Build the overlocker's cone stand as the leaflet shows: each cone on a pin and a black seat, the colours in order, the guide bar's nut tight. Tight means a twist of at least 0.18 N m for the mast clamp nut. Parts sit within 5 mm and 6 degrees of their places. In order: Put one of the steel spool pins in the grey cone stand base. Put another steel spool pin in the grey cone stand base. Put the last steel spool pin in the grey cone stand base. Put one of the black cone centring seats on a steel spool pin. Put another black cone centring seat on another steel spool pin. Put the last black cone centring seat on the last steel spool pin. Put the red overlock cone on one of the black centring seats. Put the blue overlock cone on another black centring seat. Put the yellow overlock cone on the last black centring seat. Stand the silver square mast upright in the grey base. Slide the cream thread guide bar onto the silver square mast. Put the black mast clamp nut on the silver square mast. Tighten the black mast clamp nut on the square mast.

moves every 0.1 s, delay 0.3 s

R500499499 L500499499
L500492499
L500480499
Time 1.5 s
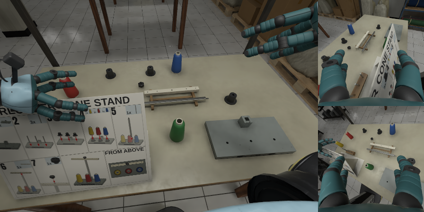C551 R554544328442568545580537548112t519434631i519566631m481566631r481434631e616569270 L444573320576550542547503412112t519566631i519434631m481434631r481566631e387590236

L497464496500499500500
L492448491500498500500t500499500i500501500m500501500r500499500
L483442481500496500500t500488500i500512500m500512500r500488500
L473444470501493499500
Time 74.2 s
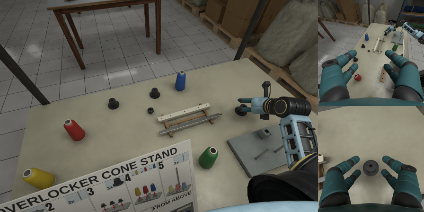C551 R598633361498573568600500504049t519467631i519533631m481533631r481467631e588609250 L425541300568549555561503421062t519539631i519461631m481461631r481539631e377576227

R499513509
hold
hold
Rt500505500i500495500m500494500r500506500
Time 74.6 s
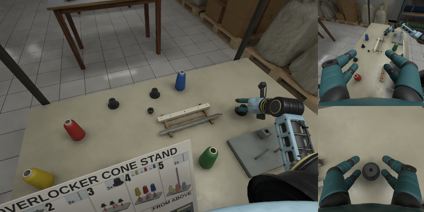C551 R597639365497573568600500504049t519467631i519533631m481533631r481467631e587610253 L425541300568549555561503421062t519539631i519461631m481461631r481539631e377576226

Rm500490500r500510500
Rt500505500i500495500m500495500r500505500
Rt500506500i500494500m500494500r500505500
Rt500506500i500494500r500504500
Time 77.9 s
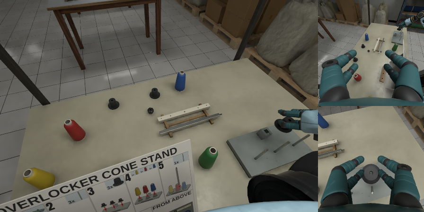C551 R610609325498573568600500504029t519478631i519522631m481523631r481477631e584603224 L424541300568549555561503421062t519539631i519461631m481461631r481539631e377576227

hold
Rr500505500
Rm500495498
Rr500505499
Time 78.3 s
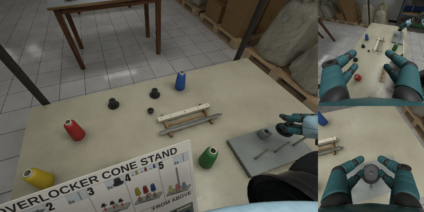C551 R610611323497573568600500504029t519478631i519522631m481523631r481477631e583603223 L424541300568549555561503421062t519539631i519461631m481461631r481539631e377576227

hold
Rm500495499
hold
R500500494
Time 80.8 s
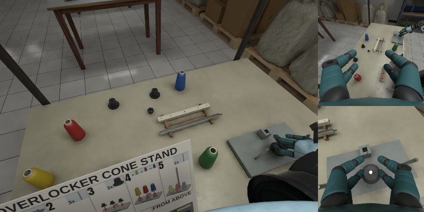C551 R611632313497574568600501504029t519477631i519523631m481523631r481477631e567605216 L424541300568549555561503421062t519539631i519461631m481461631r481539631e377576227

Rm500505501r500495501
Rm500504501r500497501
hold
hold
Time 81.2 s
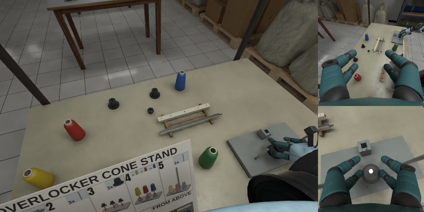C551 R610635313497574567600501504046t519469631i519531631m481528630r481471630e566605216 L424541300568549555561503421062t519539631i519461631m481461631r481539631e377576227

R501489494
R501477491t500498500i500502500m500503500r500498500
R500465498500499500500
R499460513500498500500m500502500
R498461535500496501500
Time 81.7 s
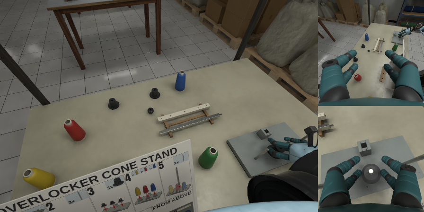C551 R610634312497574567600501504046t519469631i519531631m481531631r481469631e567604215 L424541300568549555561503421062t519539631i519461631m481461631r481539631e377576227

R497465553501495501500
R496468565501494501500
R494470569501494500500e553499557
R489471570501493500500e549494560
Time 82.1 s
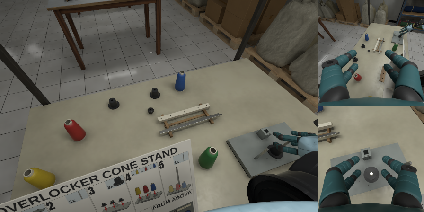C551 R610622317495574567600501506050t519467631i519533631m481533631r481467631e577604220 L424541300568549555561503421062t519539631i519461631m481461631r481539631e377576227

R482472569501492500500
R472475566502490500500
R463478561502489500500
R452483554502487500500
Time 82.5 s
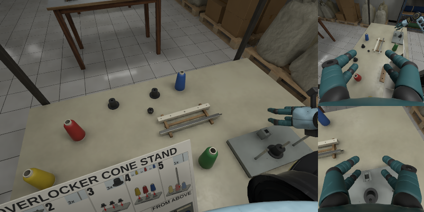C551 R608613339490574567599502513050t519467631i519533631m481533631r481467631e593603238 L424541300568549555561503421062t519539631i519461631m481461631r481539631e377576227

R444487547502486501500
R437492539502485501500
R432495534502484501500e506490537
R429497530502484501500e504490537
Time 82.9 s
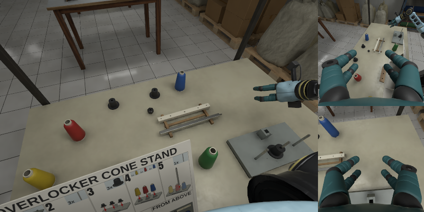C551 R596606358481573566597502526050t519467631i519533631m481533631r481467631e600600256 L424541300568549555561503421062t519539631i519461631m481461631r481539631e377576226

R428499528502484501500e502489538
R428500527502484502500
R427500526502484502500
R427500526502484502500
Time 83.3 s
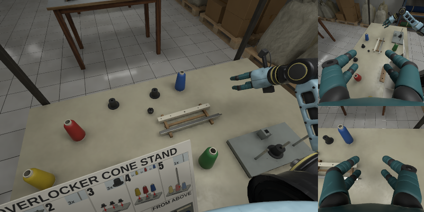C551 R572605371469572562590502543050t519467631i519533631m481533631r481467631e602596268 L425541300568549555561503421062t519539631i519461631m481461631r481539631e377576226

R427499526503484502500
R427499526503483502500
R427499527503483502500
R426499527502483502500
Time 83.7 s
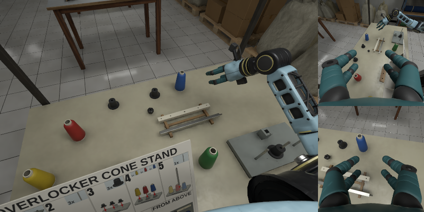C551 R552605378460571557583502555050t519467631i519533631m481533631r481467631e599593282 L425541300568549555561503421062t519539631i519461631m481461631r481539631e377576226

R426498527502484502500
R425498526502484502500
R425498525503484501500
R424501522503484501500
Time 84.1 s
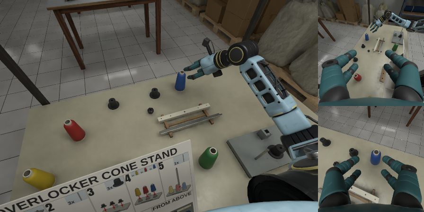C551 R530605387449570551572502569050t519467631i519533631m481533631r481467631e588593297 L425541300568549555562503421062t519539631i519461631m481461631r481539631e377576226

R423503517503484501500
R422508509502485501500
R423513500502485501500
R425519488502487501500
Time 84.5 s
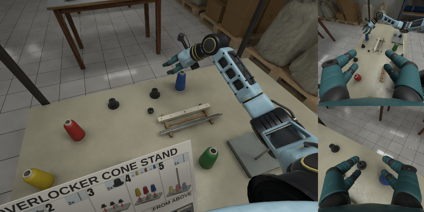C551 R507605396441569542560502580050t519467631i519533631m481533631r481467631e570591308 L425541300568549555561503421062t519539631i519461631m481461631r481539631e377576226

R429524477502488501500
R434528467502490501500
R440531460502491501500
R445533455501493501500
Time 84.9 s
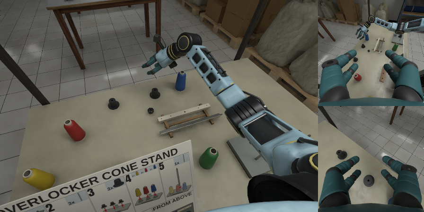C551 R484610396434568534547502588050t519467631i519533631m481533631r481467631e556590312 L425541299568549555561503421062t519539631i519461631m481461631r481539631e378576226

R448534453501493501500
R450534454501494501500
R452534458501494501500
R459531471
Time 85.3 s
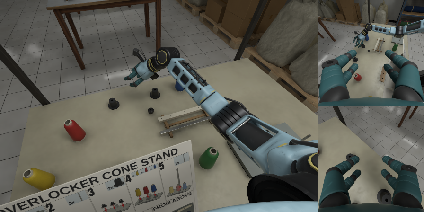C551 R465620384431567528539500592050t519467631i519533631m481533631r481467631e548596308 L425541299568549555561503421062t519539631i519461631m481461631r481539631e378576226

R468526484
R480517494
hold
R497503499
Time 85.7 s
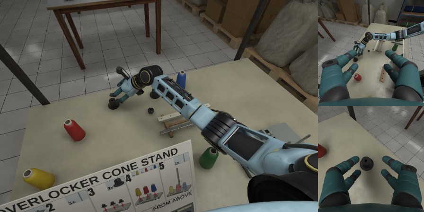C551 R450630373429566525533500594050t519467631i519533631m481533631r481467631e541599304 L425541299568549555561503421062t519539631i519461631m481461631r481539631e378576226

hold
hold
hold
hold
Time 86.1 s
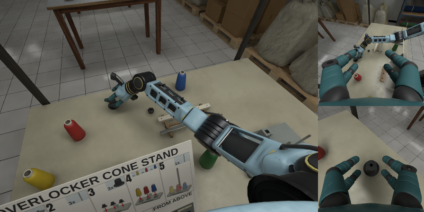C551 R446634372429566525533500594050t519467631i519533631m481533631r481467631e539599303 L425541299568549555561503421062t519539631i519461631m481461631r481539631e378576226

R496505502
R491511504
R487515506
R486515505
R490511503500500500500
